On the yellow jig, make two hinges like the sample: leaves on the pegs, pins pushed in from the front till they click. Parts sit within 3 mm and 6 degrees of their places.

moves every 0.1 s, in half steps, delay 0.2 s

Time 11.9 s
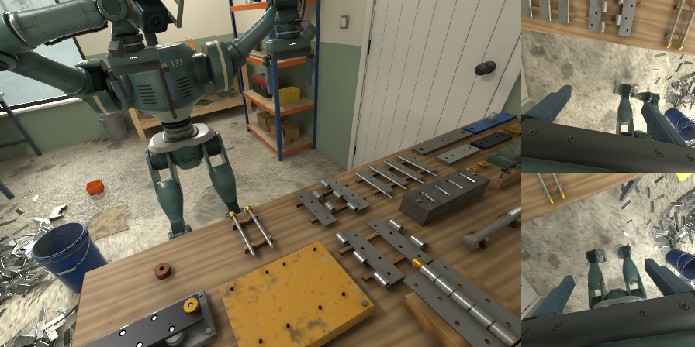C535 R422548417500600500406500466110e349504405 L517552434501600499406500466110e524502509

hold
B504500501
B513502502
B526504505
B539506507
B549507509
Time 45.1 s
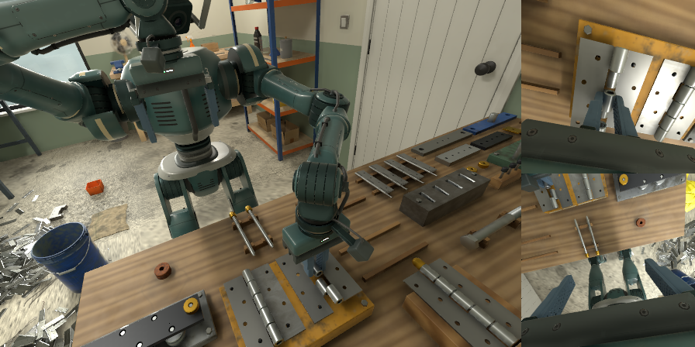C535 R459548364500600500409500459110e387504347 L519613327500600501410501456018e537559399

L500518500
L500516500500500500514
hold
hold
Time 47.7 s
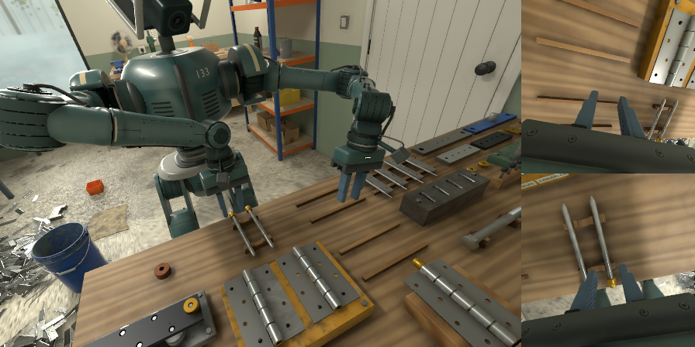C535 R472612374506599487409500458034e411528342 L546603369481596481412475460032e567557453

hold
hold
R495506510500500500497
R491514520
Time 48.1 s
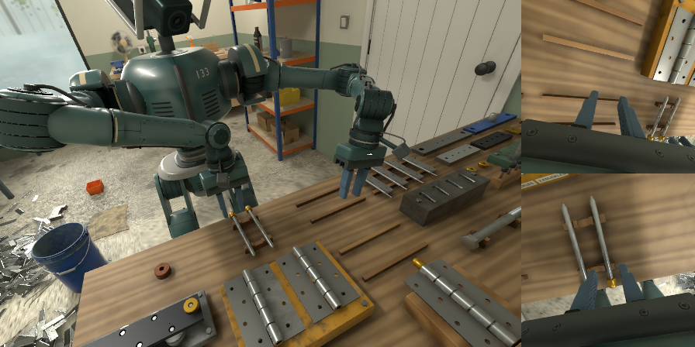C535 R472612374506599487409500458034e411528342 L547603370481596480412474460032e567557454

R486524535
R483532543501500501500
R485540533
R492546518
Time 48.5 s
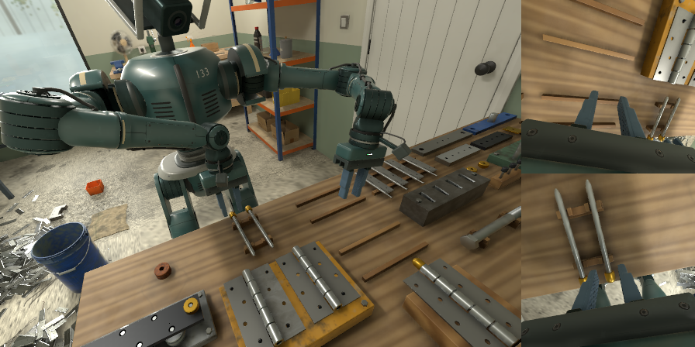C535 R469616379506599488409500458031e413529342 L547603370481596481412474459032e567557454

R497540506
R499528501
R500512500
R500504500
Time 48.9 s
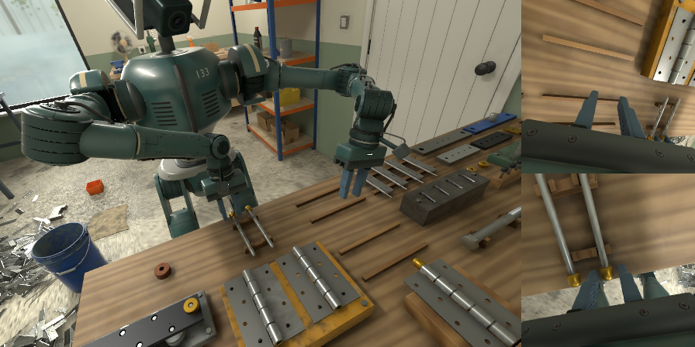C535 R468625383505599488409500458031e417535343 L547603370481596481412474459032e567557454

hold
R500500500499500501469
hold
hold
hold
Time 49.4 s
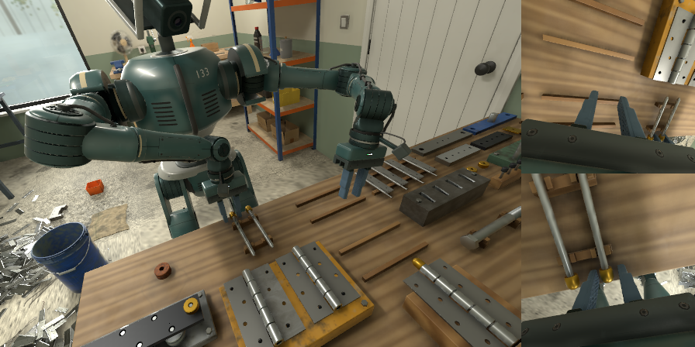C535 R468626383505599488409499458026e418536343 L547603370481596481412474459032e567557454

hold
hold
R501492499
R501480499
R499468496
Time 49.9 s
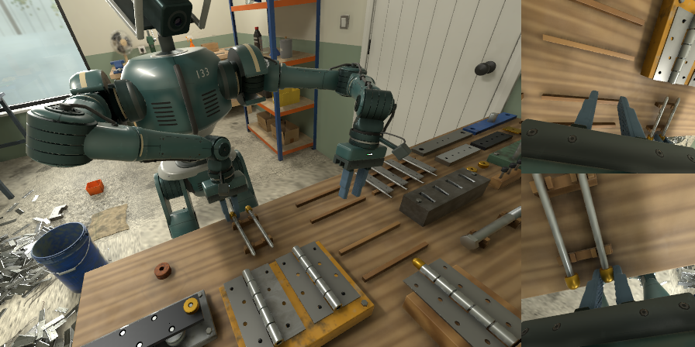C535 R468626383505599487409499458018e418536343 L547603370481596481412474459032e567557454

R497462491
R492472477
R484490457500498497500e458484487
R480504450
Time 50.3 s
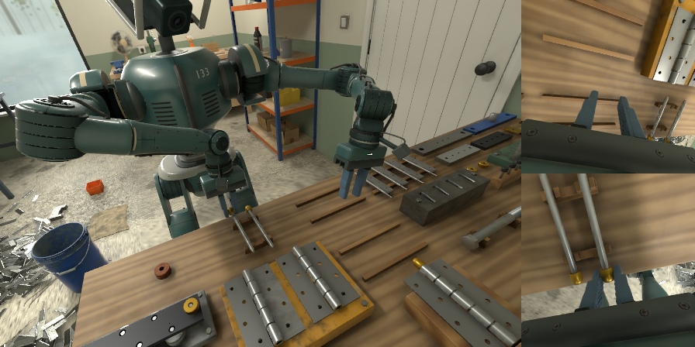C535 R468620382505599487409499458018e416532342 L547603370481596481412474459032e567557454

R486506459
R492504474
hold
R497500497
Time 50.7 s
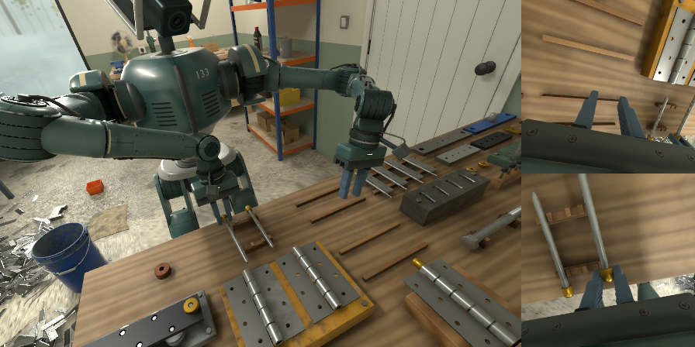C535 R464619373506599488410500457018e407531340 L547603370481596481412474459032e567557454

hold
hold
R505496490
R508496479
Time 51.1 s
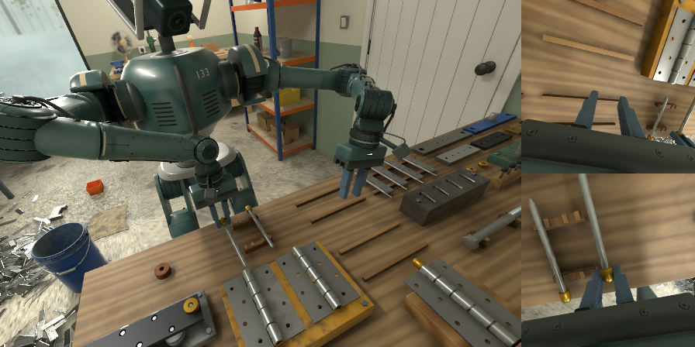C535 R464620371506599488410500457018e406531339 L547603370481596481412474459032e567557454

R512496469
R517498462
R524498450497500500500
R529500443
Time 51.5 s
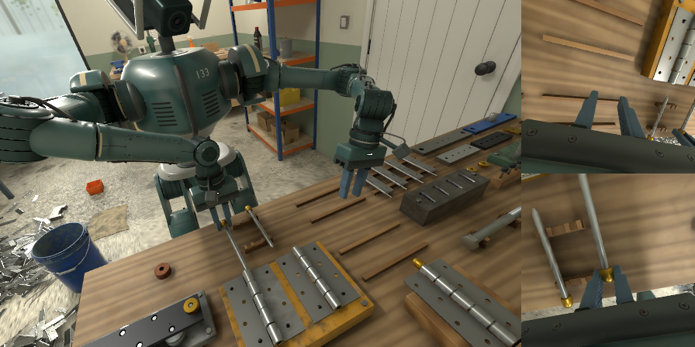C535 R465619368506599488409500458018e405531339 L547603370481596481412474459032e567557454

R530500439
R527498441
R521498453
R515498467
